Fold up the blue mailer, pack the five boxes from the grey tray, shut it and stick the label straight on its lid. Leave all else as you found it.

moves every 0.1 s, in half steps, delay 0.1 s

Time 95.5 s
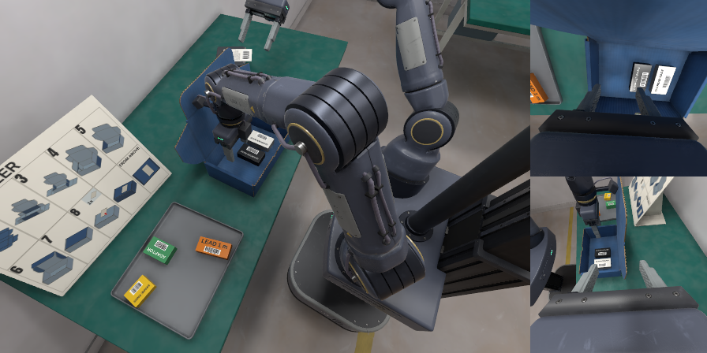C560 R492614421462564433413500549075e577573414 L477652350500600500547500588064e521557293

L442500379
L442500379498498500500
L436500385498496500500
L429504392
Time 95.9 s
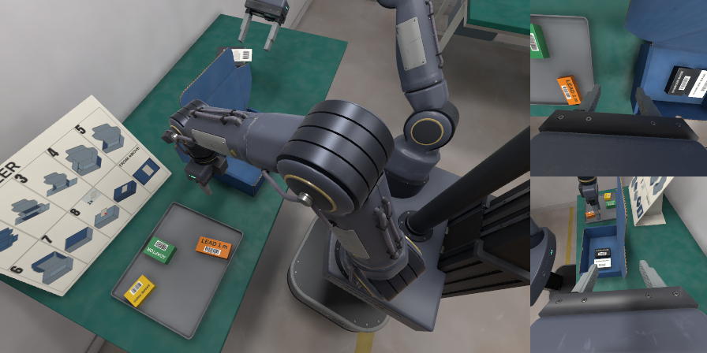C560 R492614421462564433413500549075e577573414 L464652324500600500545500589064e518557280

L425508409500498500500
L419512418500496500500
L418512428
L416512430
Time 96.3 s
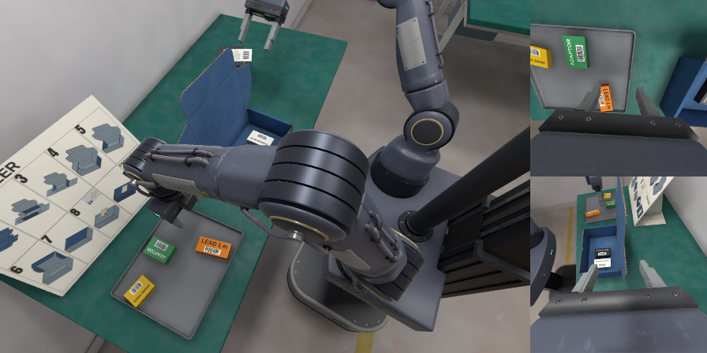C560 R492614421462564433413500549075e577573414 L449654307500600500543500590064e513560277

L414512429500498502500
L420514432
L452508456
L484502484498498500500
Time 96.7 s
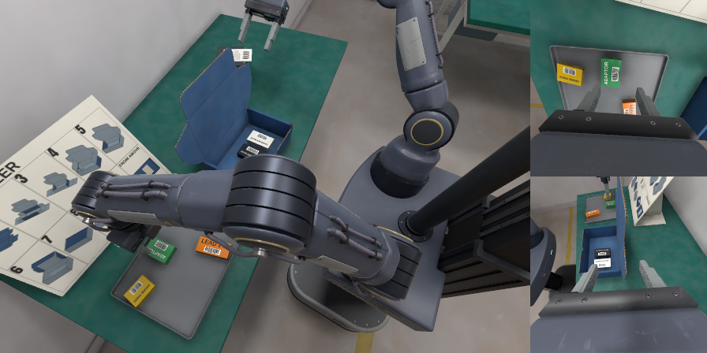C560 R491614421462564433413500549075e577573414 L430657291500600500542500591064e501569275

hold
hold
hold
hold
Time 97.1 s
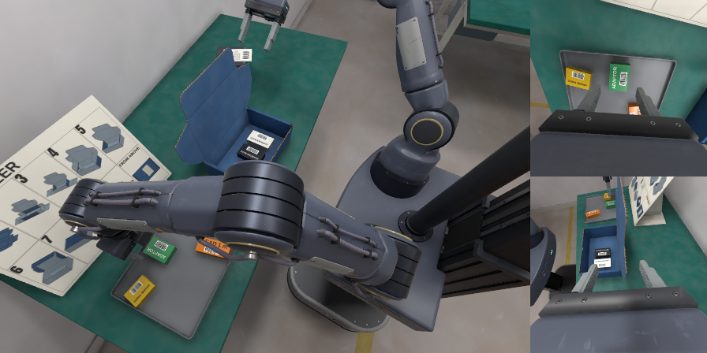C560 R492614421462564433413500549075e577573414 L429657291500600500541500591064e500569276

hold
L502498502
hold
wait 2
L502534500
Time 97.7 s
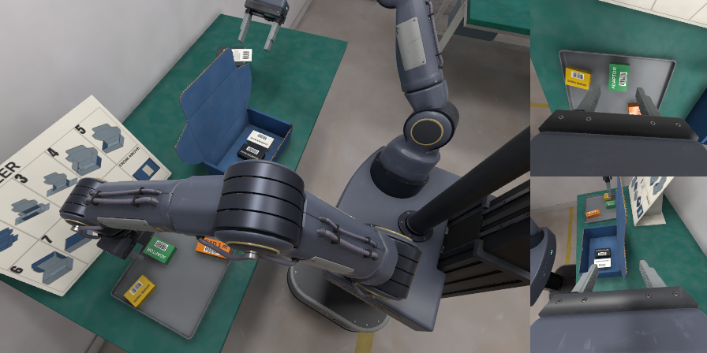C560 R492614421462564433413500549075e577573414 L429657291500600500541500591064e500569276

L504568499
L502574500
L502556500
L502550500
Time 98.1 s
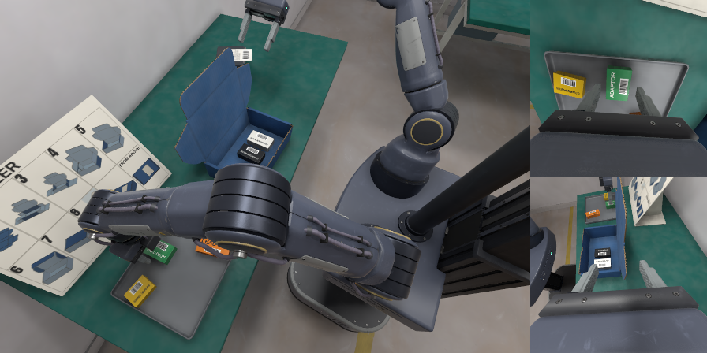C560 R491614421462564433413500549075e577573414 L429671291500600500541500591064e496574277

L504546499
L502528500
hold
hold
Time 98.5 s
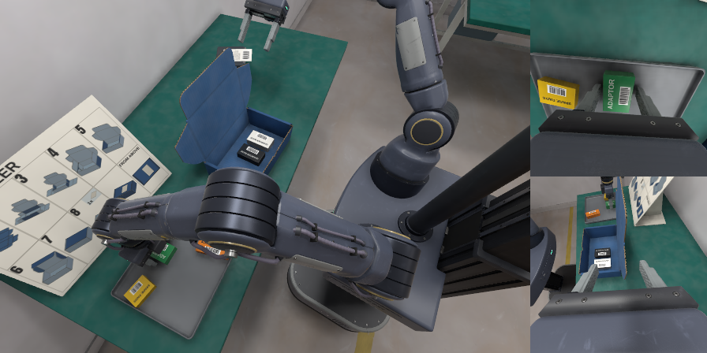C560 R491614421462564433413500549075e577573414 L429678291500600500541500591064e494576278

L502498498500500502460
L502498498500500502460
L502498500500500500460
L502498500500500500460
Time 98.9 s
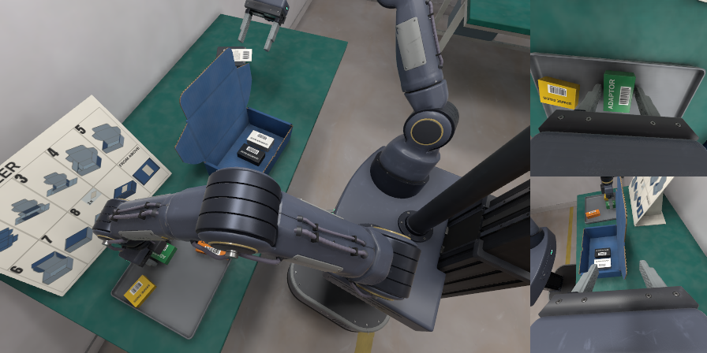C560 R492614421462564433413500549075e577573414 L429678291500600500541500591048e494576278

L502498500500500500460
L502498500500500500490
L500498500500500500490
L500498500500500500490
hold
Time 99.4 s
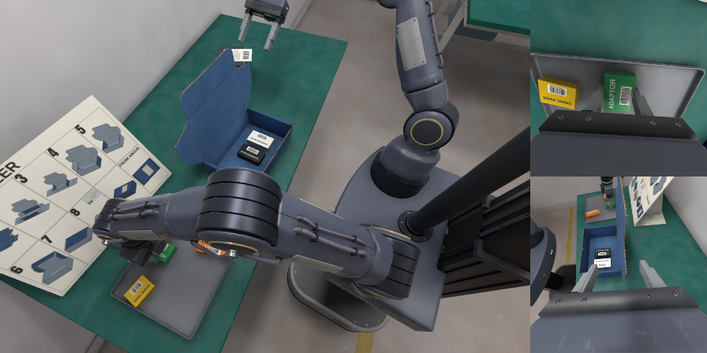C560 R492614421462564433413500549075e577573414 L429678291500600500541500591047e494576278

hold
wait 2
L502464498
L506430501
L522414515
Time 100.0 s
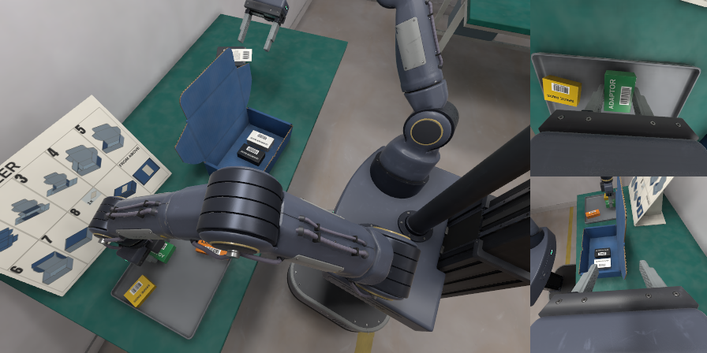C560 R491614421462564433413500549075e577573414 L429671291500600500541500591047e497573277

L543426535500502500500
L568440556500504500500
L588456571
L599464578502504498500
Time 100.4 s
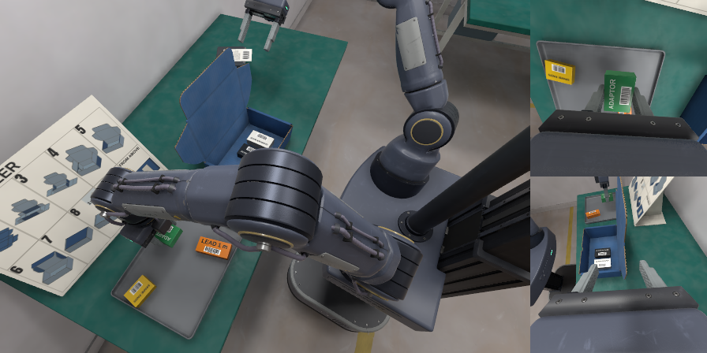C560 R492614421462564433413500549075e577573414 L442658302499600500543501590047e508563277

L597466580502504498500
L592470587500504498500
L583478592
L574488603500504500500
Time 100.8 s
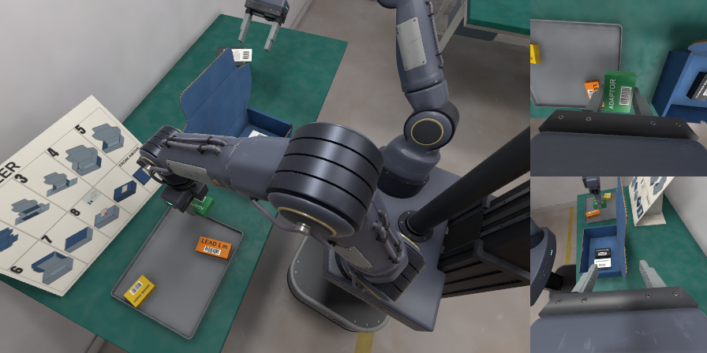C560 R492614421462564433413500549075e577573414 L461652320500600499545501589047e518557280

L562496607
L561500613e510504561
L559502607502502500500e511508565
L553518596
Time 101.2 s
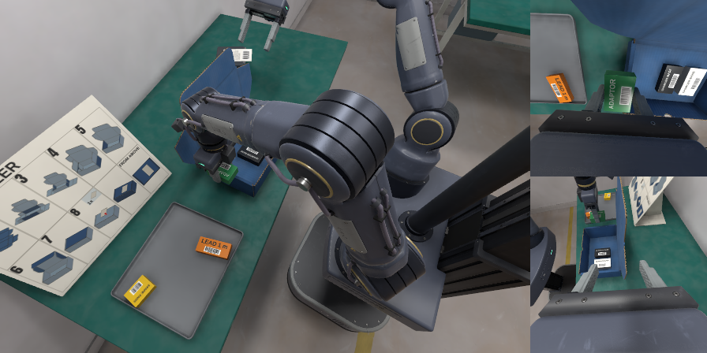C560 R492614421462564433413500549075e577573414 L474652343500600500547501588047e521557291

L545538581502502500500
L524560547
L510576517
L502584500
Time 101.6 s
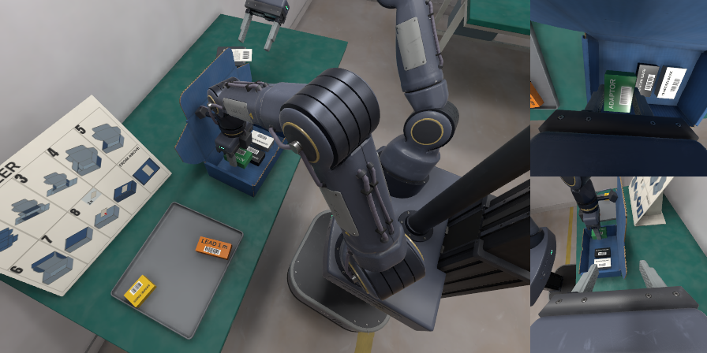C560 R492614421462564433413500549075e577573414 L480662355500600500548500588047e521560300

L499580496500500500500
L499556496
L501534496500500500515
L502514498500500500509
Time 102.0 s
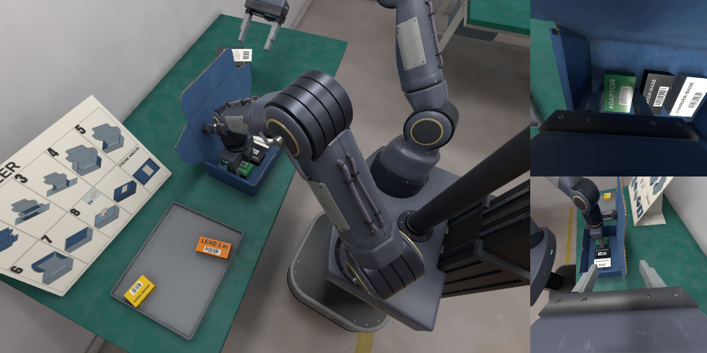C560 R492614421462564433413500549075e577573414 L480677355500600500547500588047e515566307

L502506498
hold
hold
hold
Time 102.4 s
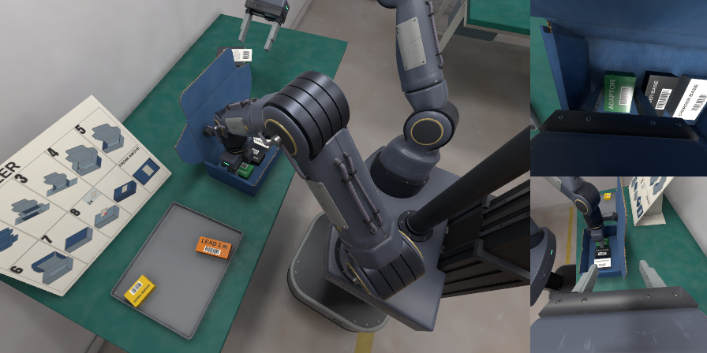C560 R492614421462564433413500549075e577573414 L480678355500600500547500588056e515567308

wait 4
L500500498
hold
hold
hold
L502440498
L499386492
L494374467502496502500
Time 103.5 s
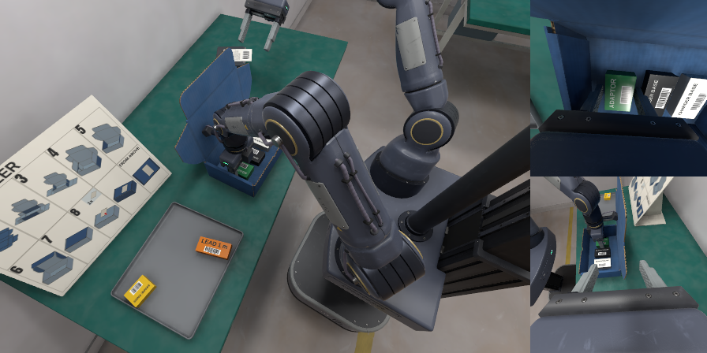C560 R491614421462564433413500549075e577573414 L480670355500600500547500588056e518562303

L485398435500492500500
L477438400500486500500
L472478377500482500500
L470496361500480498500
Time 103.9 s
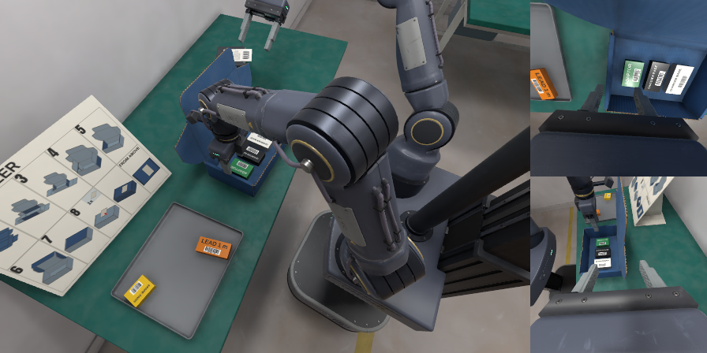C560 R492614421462564433413500549075e577573414 L476652339499600500541500591056e523555286

L470498361500482498500
L470500361498482500500
L470504367498482500500
L471518375498486500500
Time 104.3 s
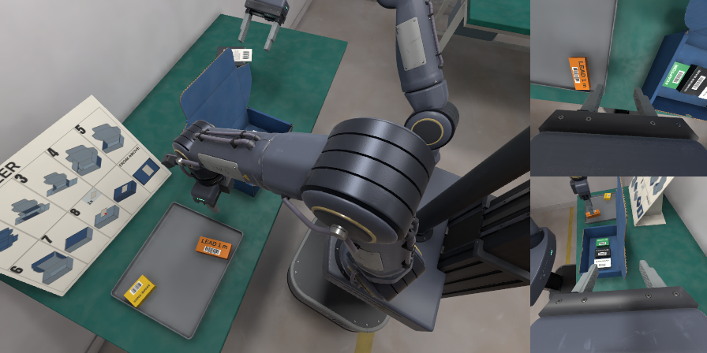C560 R492614421462564433413500549075e577573414 L470652314500600500530500595056e525553274

L476532394
L487526435500498500500
L495508478
hold
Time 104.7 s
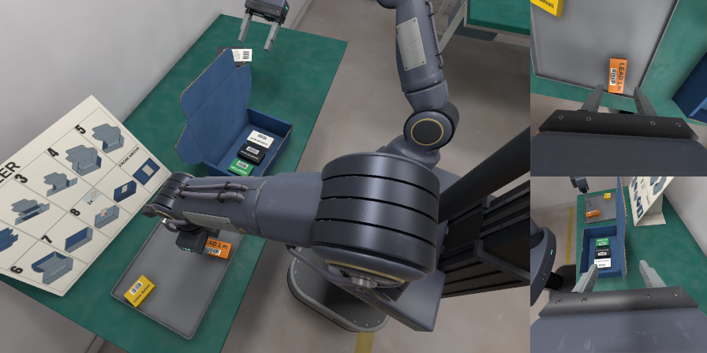C560 R491614421462564433413500549075e577573414 L465658292500600500523499597056e525554267

hold
L502498500
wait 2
L502498502
hold
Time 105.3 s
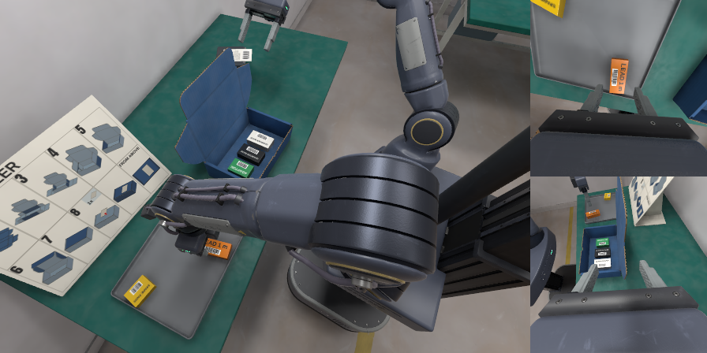C560 R492614421462564433413500549075e577573414 L465657292500600500523500597056e525554267

hold
hold
L502536498
L501568496500502500500
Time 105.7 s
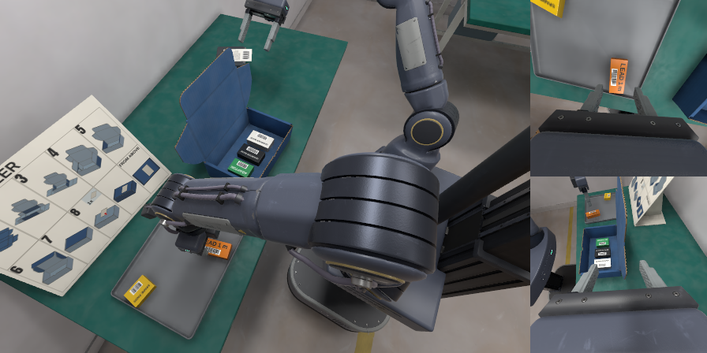C560 R492614421462564433413500549075e577573414 L465658293500600500523500597056e523554268

L501574496
L500556500
L502552500
L502546498
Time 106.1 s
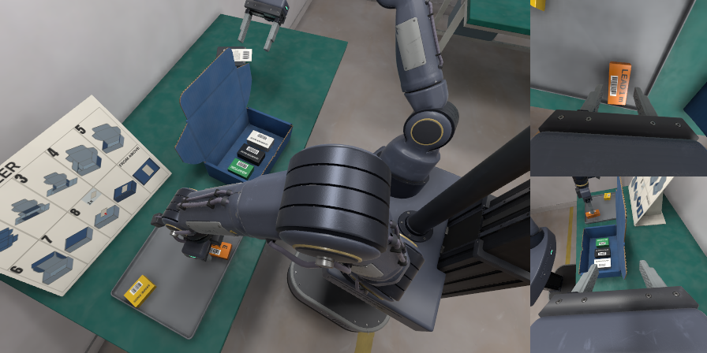C560 R492614421462564433413500549075e577573414 L465672293500600500524500597056e515558273

L502528498
hold
hold
L502498500500500502460
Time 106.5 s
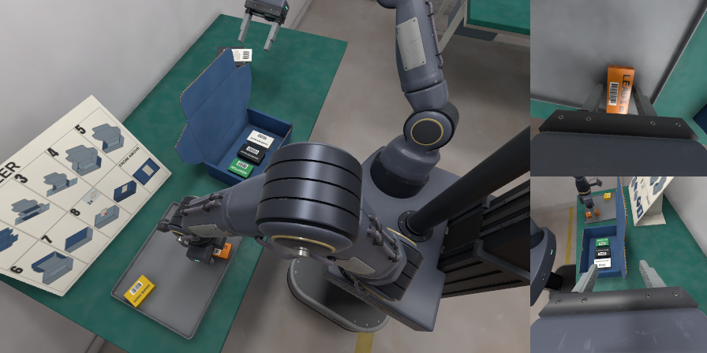C560 R492614421462564433413500549075e577573414 L465678292500600500524500597056e513559274

L502498500500500500460
L502498500500500500460
hold
L500500500500500500460
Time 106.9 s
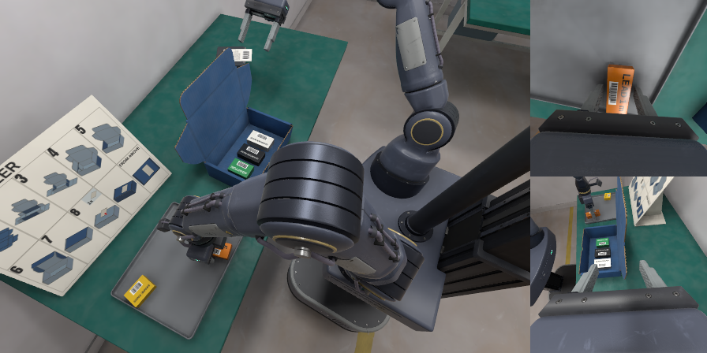C560 R492614421462564433413500549075e577573414 L465678292500600500524500597049e513559274

L500500500500500500490
L502500500500500500490
L502500498500500500490
L502500498500500500490
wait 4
L503462504
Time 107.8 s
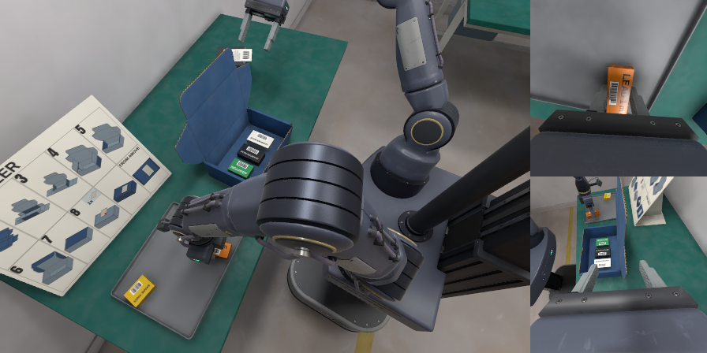C560 R492614421462564433413500549075e577573414 L465678292500600500524500597038e513559274

L506422511500502500500
L510396531500506500500
L517394552500508500500
L525418581500510500500
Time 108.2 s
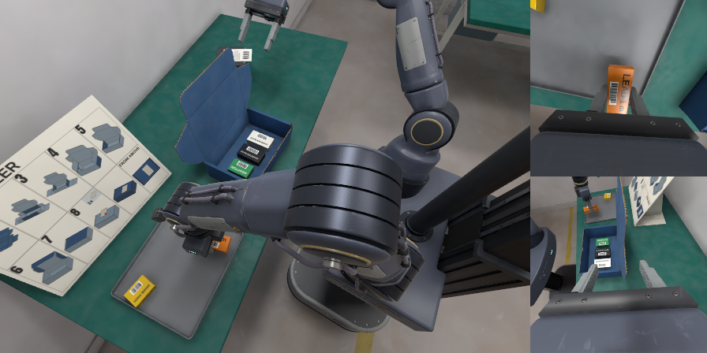C560 R492614421462564433413500549075e577573414 L466664296500600500526500596038e521555270

L532448603500510500500
L536476616500510498500
L538490622500512500500
L538498622500512500500e495508571
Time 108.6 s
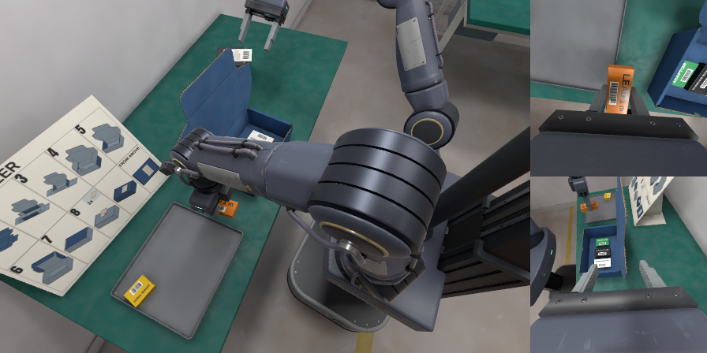C560 R492614421462564433413500549075e577573414 L473652319500600500534500594038e525553277

L538498620500510500500
L538498622502510500500
L538500620502510500500
L538502622502510500500
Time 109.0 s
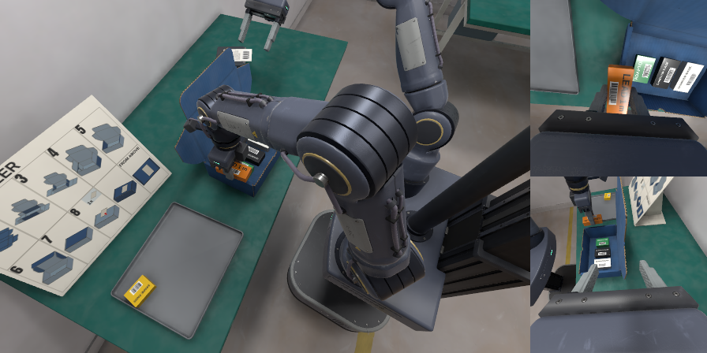C560 R492614421462564433413500549075e577573414 L480651342500600499540501591038e525555289

L537506616502510500500
L530530591500510500500
L517558556
L507576525
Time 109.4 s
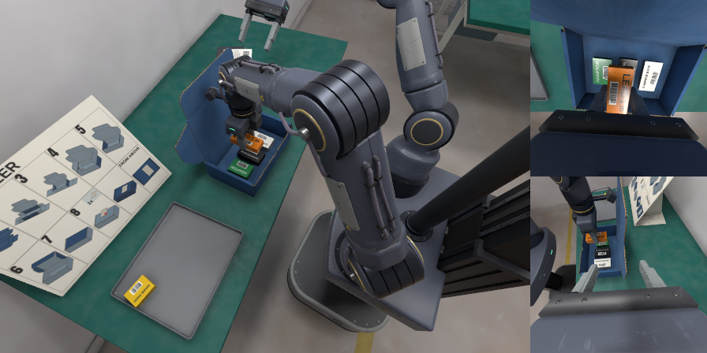C560 R492614421462564433413500549075e577573414 L488656367500600499547501588038e523563309

L503576504
L501560496
L500532498502500502514
L500516498502500502510
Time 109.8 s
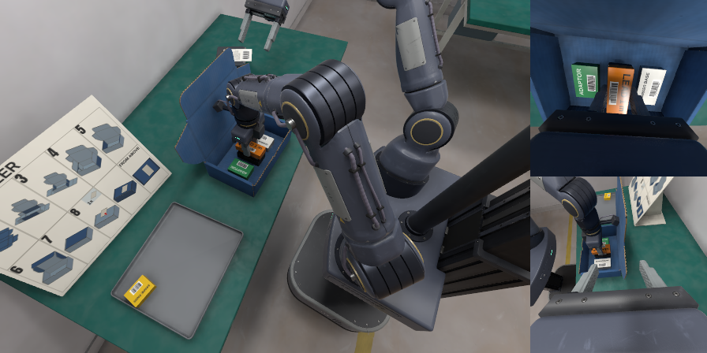C560 R492614421462564433413500549075e577573414 L488670369500600499548501588038e521566313

hold
hold
hold
hold
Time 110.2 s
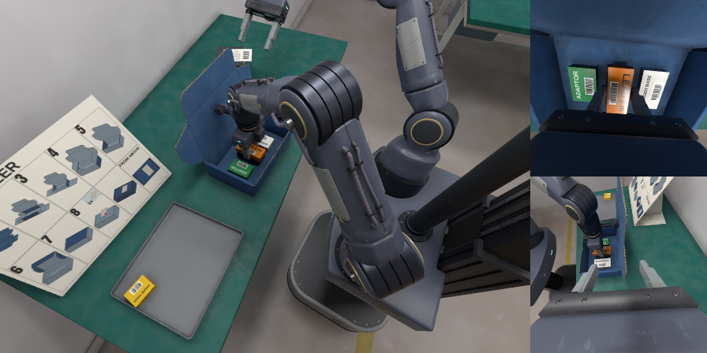C560 R492614421462564433413500549075e577573414 L488672369500600500548500588048e520567314

L502500498
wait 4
L500498498
L499498496
hold
hold
hold
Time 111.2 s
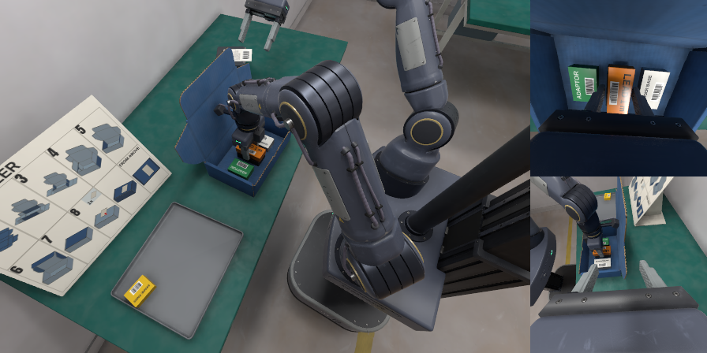C560 R492614421462564433413500549075e577573414 L488672369499600500548500588048e520567314

L500446498
L497396490500498500514
L481394460500484500500
L462434424500468498500
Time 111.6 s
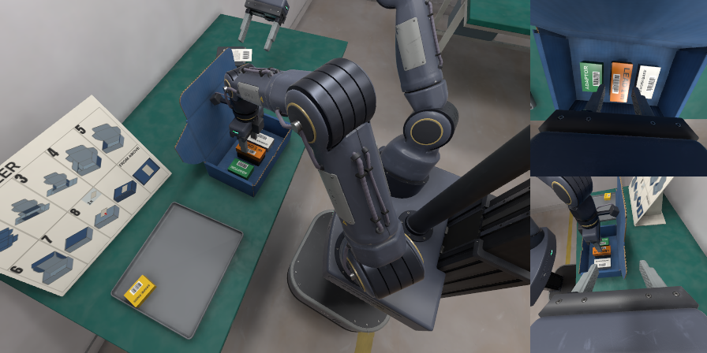C560 R492614421462564433413500549075e577573414 L486656366499600500543500590053e523561306

L446468398500458498500
L440486385500452500500
L442498383498450500500
L440500381498448500500
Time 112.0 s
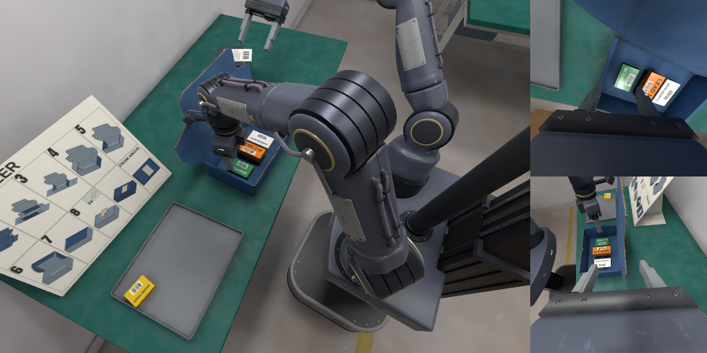C560 R492614421462564433413500549075e577573414 L476652347500600500516500599062e523558296

L438500381500450500500
L440500385500452500500
L441500391500454500500
L438502393500456500500
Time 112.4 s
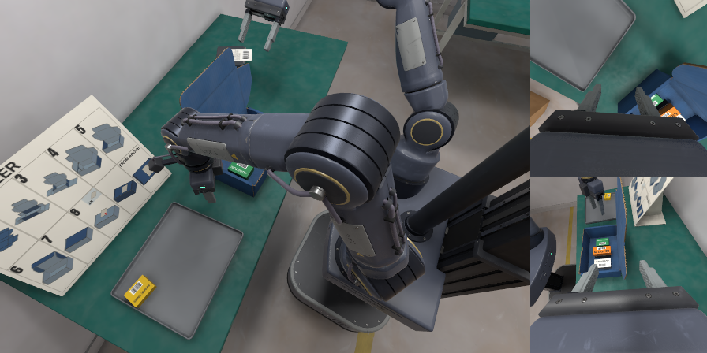C560 R492614421462564433413500549075e577573414 L463652322500600500480500598062e521556286

L437504403498462500500
L436506410498468500500
L436508414500470502500
L436508412500468502500
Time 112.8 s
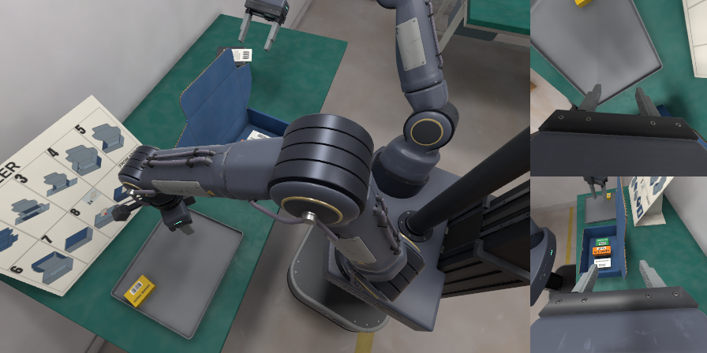C560 R492614421462564433413500549075e577573414 L447654299500600500451500587062e514559281

L436508416500468500500
L434508412500468500500
L434508412498470500500
L436506412498468502500
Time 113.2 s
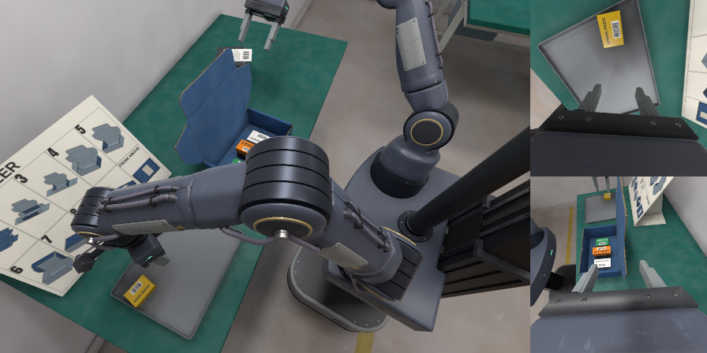C560 R492614421462564433413500549075e577573414 L433656281501600500432501574062e505566279

L436506414500468502500
L441506417500470502500
L463506446500482500500
hold
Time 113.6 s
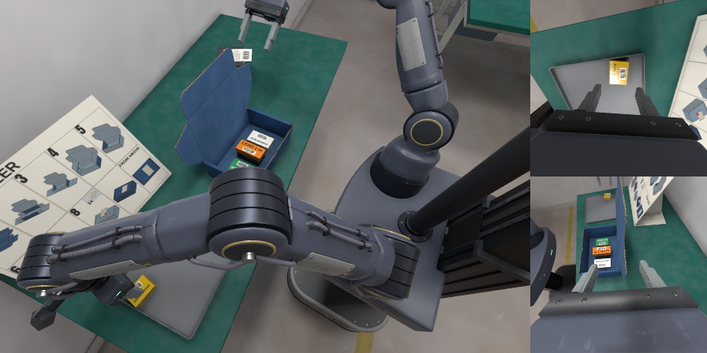C560 R491614421462564433413500549075e577573414 L421658265501600500419501559062e495575275

hold
L502496502
hold
L502504500
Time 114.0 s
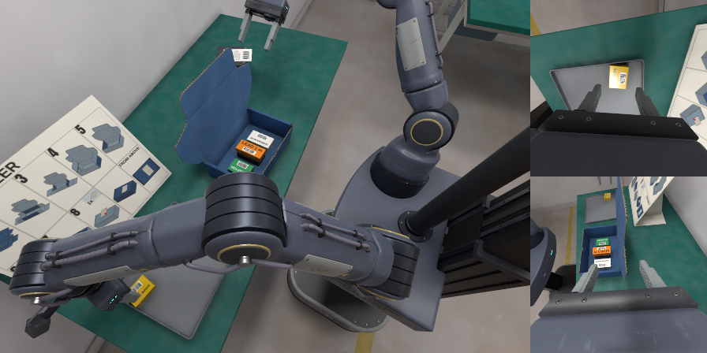C560 R492614421462564433413500549075e577573414 L421657265500600500419500559062e495575275

L502534500
L500564498500498500500
L500570498
L500560498
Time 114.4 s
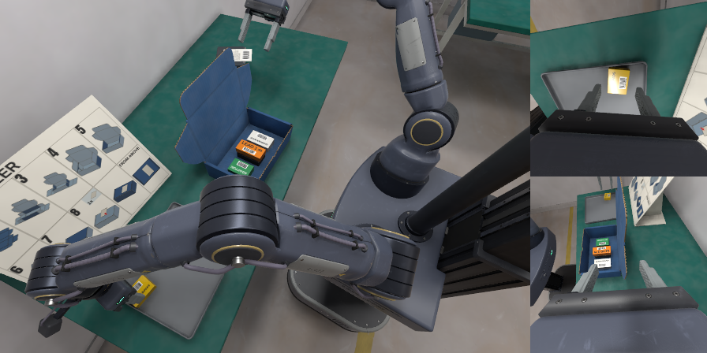C560 R491614421462564433413500549075e577573414 L421666265501600500419501558062e493577275

L502552500500500502500
L502544500
L504528501
hold
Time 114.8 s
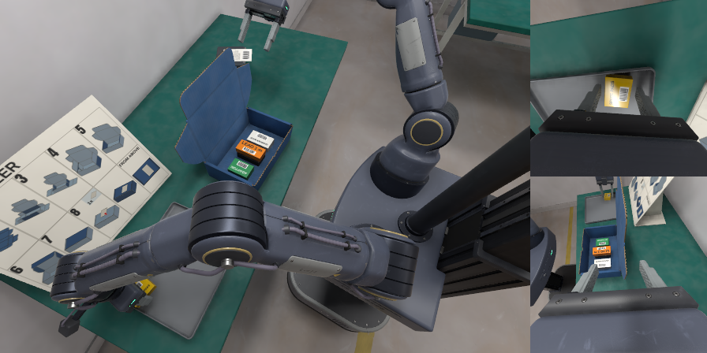C560 R491614421462564433413500549075e577573414 L421678265500600500418500558062e490582276

L502498500
L500496500500500500460
L500498498500500500460
L502498500500500500460
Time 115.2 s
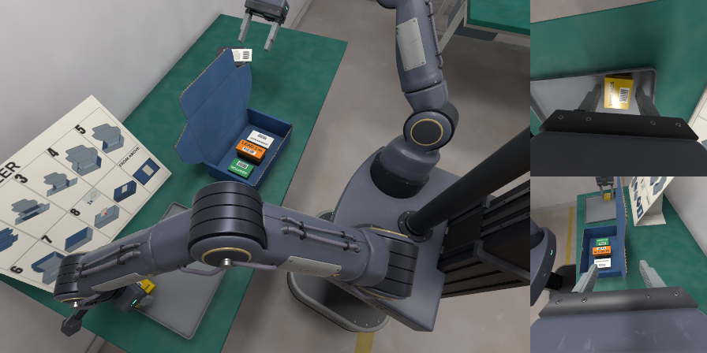C560 R491614421462564433413500549075e577573414 L421678265500600500418500558062e489582276

hold
L502498500500500500460
L502498498500500500490
L502498500500500500490
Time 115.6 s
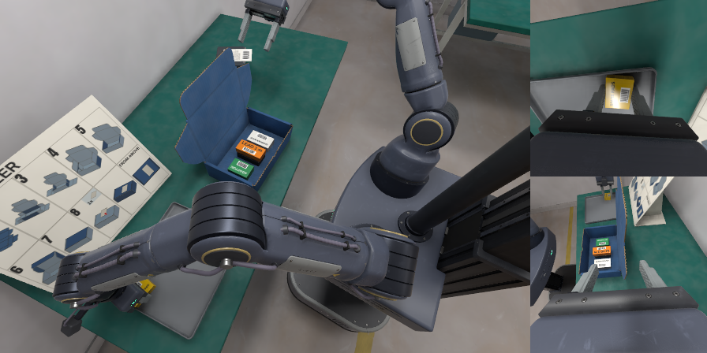C560 R491614421462564433413500549075e577573414 L421678265500600500419500558044e489582276

L502498500500500500490
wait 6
L502498502
hold
hold
hold
L502462500
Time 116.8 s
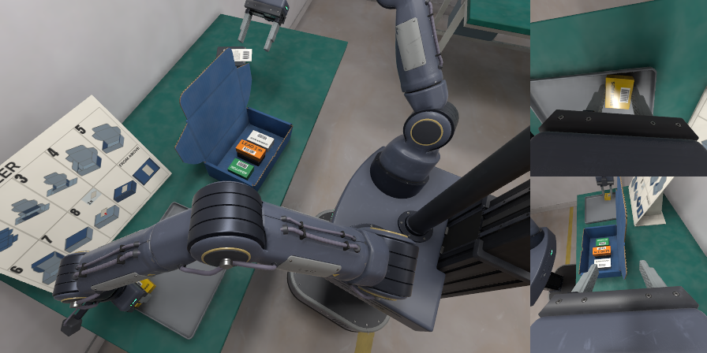C560 R491614421462564433413500549075e577573414 L421678266500600500419500558044e489582276

L504428503500502502500
L519416524500510502500e536456511
L540432545500522500500e543452519
L558450571500536498500e551446520
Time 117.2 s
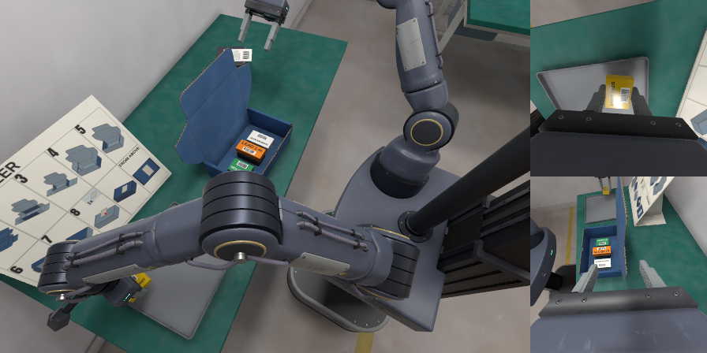C560 R492614421462564433413500549075e577573414 L425663270499600500423499564044e497573277

L572466589500544498500
L578476601500548500500
L580478600500550500500
L578476599500550498500
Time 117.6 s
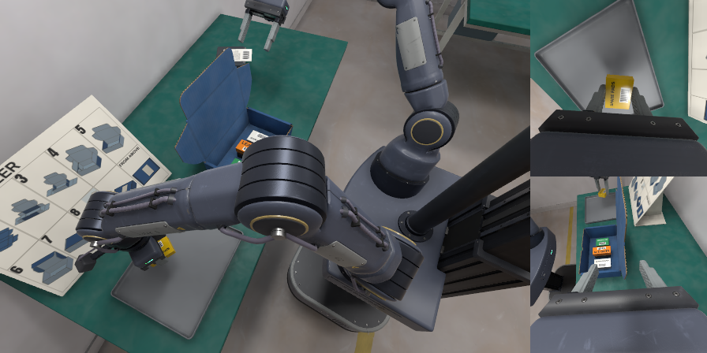C560 R492614421462564433413500549075e577573414 L440657291499600500450500587044e510562280

L578476601500550498500
L578478601500548500500
L578480603500550500500
L574484603500550498500
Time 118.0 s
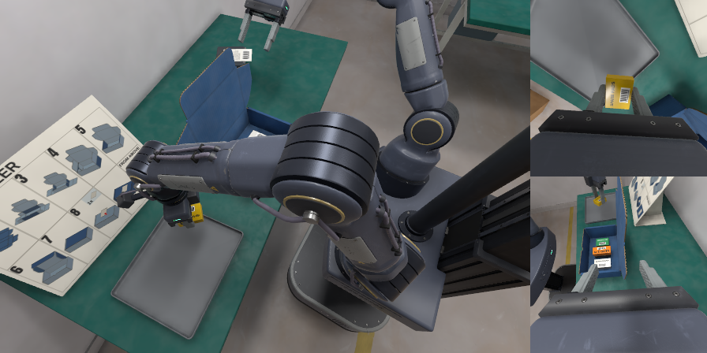C560 R492614421462564433413500549075e577573414 L457653313499600500485500599044e519556282

L566490606500548498500
L563496611502548500500
L561498613502548500500
L561500611500548500500
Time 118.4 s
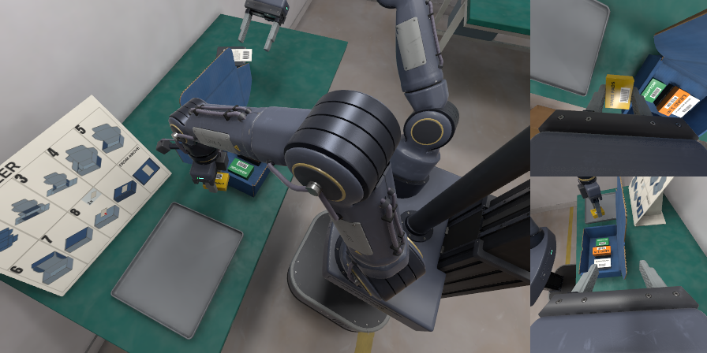C560 R492614421462564433413500549075e577573414 L470652336500600500521500598044e522556289

L556506606500548500500
L545532581502538500500
L529558551502522500500
L513576522502510500500
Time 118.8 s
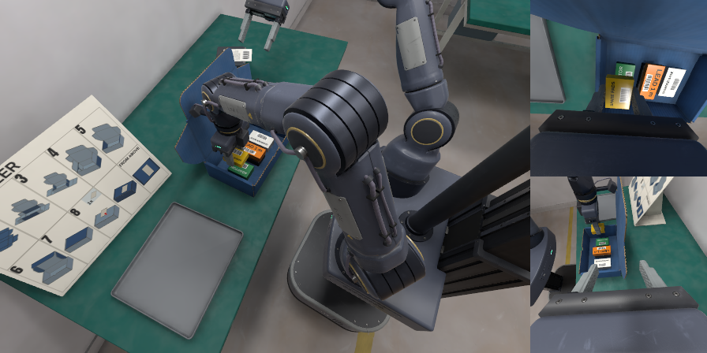C560 R492614421462564433413500549075e577573414 L480658354500600499547501588044e521560300

L505578505
L500558498
L502532498500498500514
L502514498500498500510
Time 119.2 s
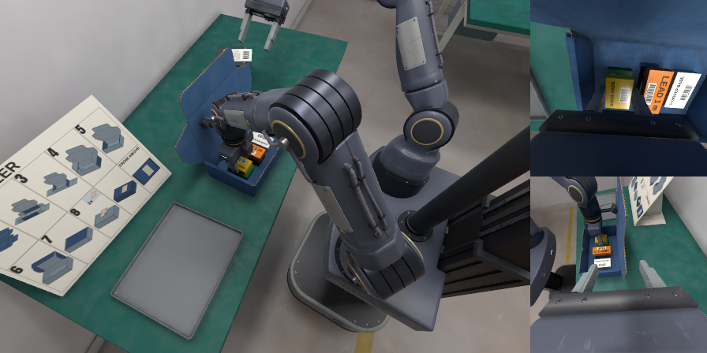C560 R492614421462564433413500549075e577573414 L480671355500600500548500588044e517564305

L499506496
L499502496
L500500498
hold
